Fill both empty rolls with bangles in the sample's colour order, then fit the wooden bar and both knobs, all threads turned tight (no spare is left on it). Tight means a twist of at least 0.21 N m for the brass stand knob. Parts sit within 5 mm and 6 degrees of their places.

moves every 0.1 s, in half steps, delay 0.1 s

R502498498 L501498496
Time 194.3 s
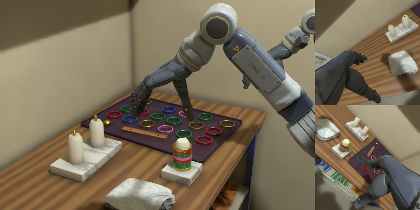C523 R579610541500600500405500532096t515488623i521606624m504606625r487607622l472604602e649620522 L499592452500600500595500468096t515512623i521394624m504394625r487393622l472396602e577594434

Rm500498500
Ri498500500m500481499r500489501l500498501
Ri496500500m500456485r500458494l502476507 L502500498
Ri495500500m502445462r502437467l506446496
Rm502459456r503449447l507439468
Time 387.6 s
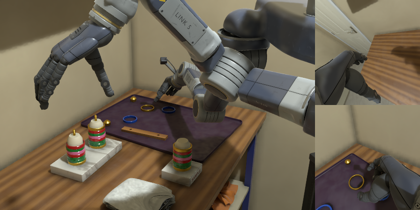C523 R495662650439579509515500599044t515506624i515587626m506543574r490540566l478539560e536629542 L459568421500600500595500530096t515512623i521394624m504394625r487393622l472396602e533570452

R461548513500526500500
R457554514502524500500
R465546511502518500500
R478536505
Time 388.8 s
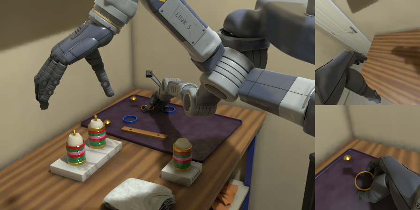C523 R484677654442579520532500595039t516510624i515584626m506543574r490540566l478539560e529625544 L459568421500600500595500530096t515512623i521394624m504394625r487393622l472396602e533570452

Rt499503500i500497500m500500499r500500499l500500499
Rt499504500i500495500m500500497r500500497l501500497
Rt499506500i500494500
Ri500494499m500500497r500500497
Rt499507499m500500497r500500497l500500498
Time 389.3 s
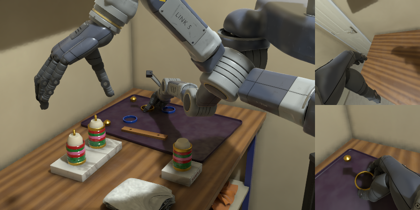C523 R484677654442579520532500595036t516511625i515582626m506544572r490540563l479539557e529625544 L459568421500600500595500530096t515512623i521394624m504394625r487393622l472396602e533570452

Ri500494499m500500497l500500498
Rm500500497r500500497l500500498
hold
R504496498m500500497r500501498l500501498
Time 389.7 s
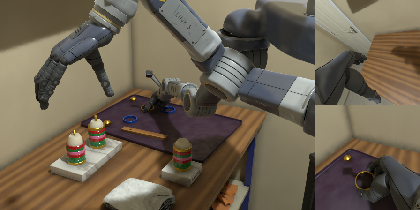C523 R484677654442579520532500595036t516512624i515582625m506544568r490540560l479539555e529625544 L459568421500600500595500530096t515512623i521394624m504394625r487393622l472396602e533570452

R504494498
R502488500
R502480500t500506500i501494500m500501500r499502499l500501499
R502468498
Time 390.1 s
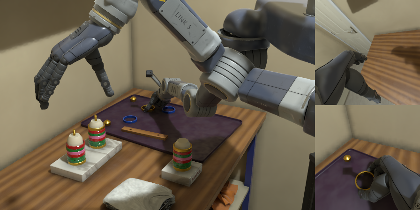C523 R485676654442579520532500595036t515512624i515582625m506544565r490541559l479540553e529625544 L459568421500600500595500530096t515512623i521394624m504394625r487393622l472396602e533570452

R501456494
R499434490500498500500
R496412484500494500500
R495396480500492500500
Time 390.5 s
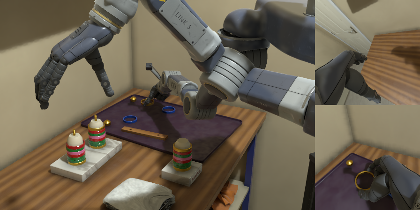C523 R484667653442579520532500595036t515512624i515582625m506545566r490542558l478541552e529627542 L459568421500600500595500530096t515512623i521394624m504394625r487393622l472396602e533570452

R495390478500492500500
R493388479500492500500
R493388479500492500500e496482519
R495388478500492500500
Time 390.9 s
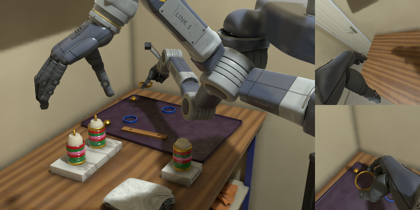C523 R482643648441579517527499596036t515512624i515582625m506545566r490542558l478541552e528627541 L459568421500600500595500530096t515512623i521394624m504394625r487393622l472396602e533570452

R495388478498492500500
R493388477498492502500
R495388476500492500500t502506500
R495388478500492500500
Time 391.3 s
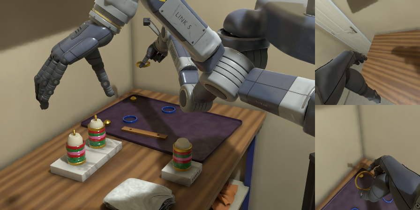C523 R480619643440579513521500598036t515512624i515582625m506545566r490542558l478541552e526621546 L459568421500600500595500530096t515512623i521394624m504394625r487393622l472396602e533570452

R495390476500492500500
R493398461500492500500e489458526
R493412442500492500500
R494442420500492500500
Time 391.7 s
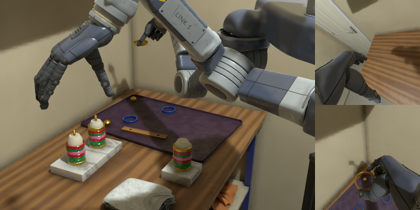C523 R479596637440579510516499599036t516512625i515582625m506545566r490542558l478541552e522611552 L459568421500600500595500530096t515512623i521394624m504394625r487393622l472396602e533570452

R493472398498492500500
R492492390498492500500
R491498388500492500500
R490500388500492500500e494534469
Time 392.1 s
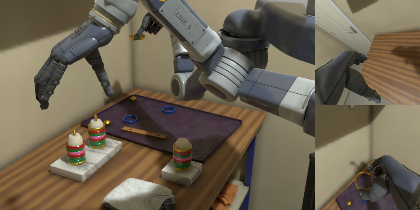C523 R476588617439579507510499599036t516512625i515582625m506545566r490542558l478541552e519614549 L459568421500600500595500530096t515512623i521394624m504394625r487393622l472396602e533570452

R486502389498492500500
R480502392498492500500
R474500392498492500500
R466500394498490500500
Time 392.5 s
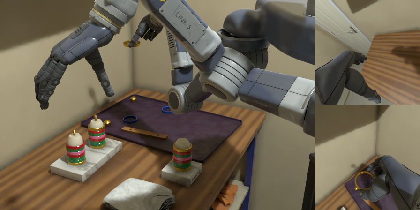C523 R473588592439579504505499600036t516512625i515582625m506545566r490542558l478541552e517621541 L459568421500600500595500530096t515512623i521394624m504394625r487393622l472396602e533570452

R459500398498492498500
R461500414500494498500
R463498430500494500500e455504449
R465500436498494500500e438502423
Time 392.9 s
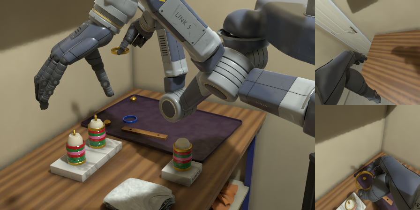C523 R464588571439579501500499600036t516512625i515582625m506545566r490542558l478541552e511623535 L459568421500600500595500530096t515512623i521394624m504394625r487393622l472396602e533570452

R456500425498492500500e445502420
R444500414500492500500e458502427
R438500411500494500500e470502437
R438506413500494500500
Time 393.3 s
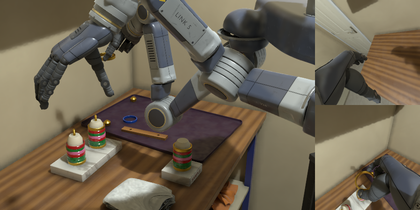C523 R453588554439579497495500600036t516512625i515582625m506545566r490542558l478541552e499623518 L459568421500600500595500530096t515512623i521394624m504394625r487393622l472396602e533570452

R450536428500492500500
R467572448500492500500
R484594472500492502500
R499602490500492502500
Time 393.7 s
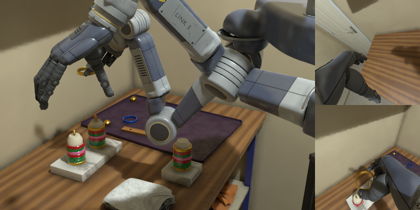C523 R442597539439579494490500599036t516512625i515582625m506545566r490542558l478541552e502630507 L459568420500600500595500530096t515512623i521394624m504394625r487393622l472396602e533570452

R504608499500492500500
R504608501500492500500
R504600499500494500500
R504586499500494500500
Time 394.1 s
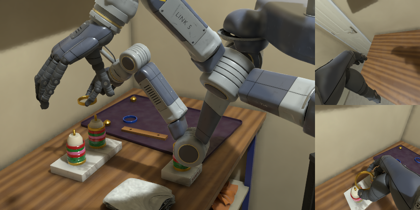C523 R441621538440579490483500599036t516512625i515582625m506545566r490542558l478541552e523643501 L459568421500600500595500530096t515512623i521394624m504394625r487393622l472396602e533570452

R504552499t499506500
R504516499
hold
hold
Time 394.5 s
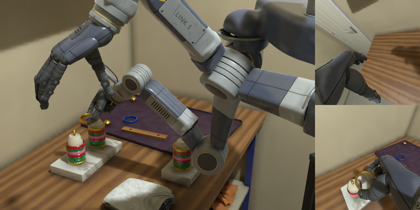C523 R441633538440579488481500598036t515512625i515582625m506545566r490542558l478541552e533646498 L459568421500600500595500530096t515512623i521394624m504394625r487393622l472396602e533570452

R502494498 L504496498
R502482498e501486504 L504484498e500486498
R502466500e502468504 L504468498e500470500
R504454499e500458502 L504456498e498458498
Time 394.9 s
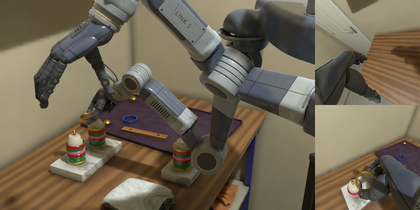C523 R441632538440579488481500598036t515512625i515582625m506545566r490542558l478541552e533645499 L459566421500600500595500530096t515512623i521394624m504394625r487393622l472396602e533568452

R504446498t501506499e492456503 L504448499e498452496
R502446498e490456503 L504448499e498450496
R502454500e496458501 L504454498e498456498
R504458499e500460500 L504458498e498460498
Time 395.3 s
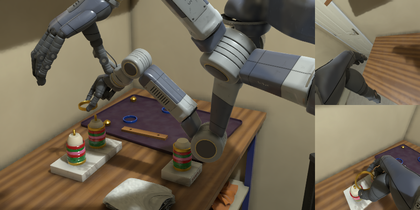C523 R441621538440579488481500598036t515512624i515582625m506545566r490542558l478541552e532635499 L459556421500600500595500530096t515512623i521394624m504394625r487393622l472396602e533558451

R504460498e502460500 L504460498e500462500
R504466498e506460497 L504466498e500464502
R504478499e510468497 L504480499e502476502
hold
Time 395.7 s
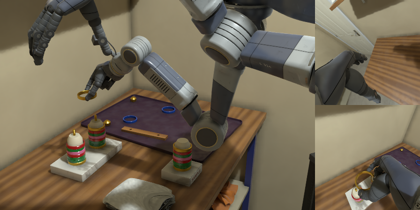C523 R441613538440579488481500598036t515512624i515582625m506545566r490542558l478541552e532626499 L459547420500600500595500530096t515512623i521394624m504394625r487393622l472396602e533549451

R502498498500500502500
R502498498 L502498498
hold
hold
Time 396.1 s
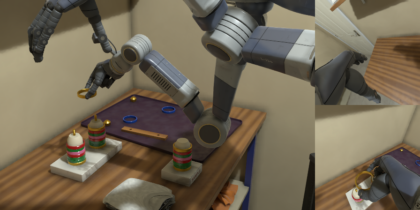C523 R441612538440579488481500598036t515512624i515582625m506545566r490542558l478541552e534624499 L459547421500600500595500530096t515512623i521394624m504394625r487393622l472396602e533548452

R504522499
R504552499
R504574499
R504582498
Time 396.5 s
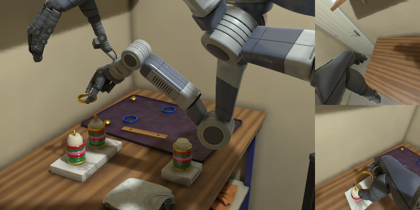C523 R441618538440579488481500598036t515512624i515582625m506545566r490542558l478541552e538625497 L459546421500600500595500530096t515512623i521394624m504394625r487393622l472396602e533548452

R504576498
R504564498
R504536498
hold
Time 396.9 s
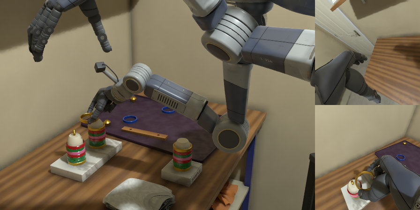C523 R441635538440579488481500598036t515512624i515582625m506545566r490542558l478541552e547626494 L459546421500600500595500530096t515512623i521394624m504394625r487393622l472396602e533548452

Rt502506500i500494500
hold
R498498498
R473502491
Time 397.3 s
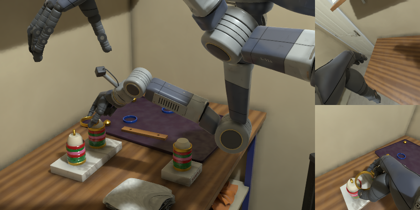C523 R442636538440579488481500598036t516512624i515582625m506545566r490542558l478541552e548626494 L459546421500600500595500530096t515512623i521394624m504394625r487393622l472396602e533548452

R450510484
R448524485
R458538489500502500500
R479544495t499506500
